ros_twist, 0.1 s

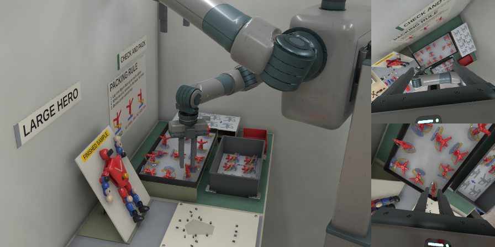R 473 46 131, 0 0 -100, -68 -73 0, 28. L 629 -90 585, 0 0 -100, 0 -100 0, 128. Base. Camera -278 1175 907, 51 -75 -41, -82 -57 2

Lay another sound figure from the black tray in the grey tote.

right_twist: {linear: {x: 0.003, y: 0.001, z: -0.033}, angular: {x: 0.00, y: 0.00, z: 0.00}}
right_gripper: {position: 0.028}
left_twist: {linear: {x: 0.000, y: 0.000, z: 0.000}, angular: {x: 0.00, y: 0.00, z: 0.00}}
left_gripper: {position: 0.128}
cmd_vel: {linear: {x: 0.000, y: 0.000}, angular: {z: 0.00}}
